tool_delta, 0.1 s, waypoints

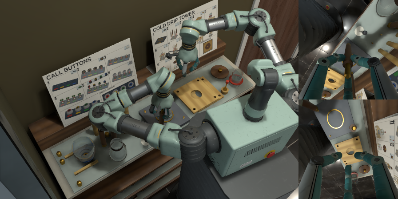R 171 1084 1016, 1 100 0, 27 0 96, 36, tips 0 -26 146, 23 13 146, -23 13 146. L 56 1162 818, 0 100 0, -97 0 -23, 18, tips 0 15 146, 14 -9 146, -16 -10 146. Base. Camera 1345, 0 79 61, 100 0 0

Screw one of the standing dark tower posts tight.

R559482505500501409501t500500500i500500500m500500500 L500499500500500500502t500473482i466519471m534521472 B501500499
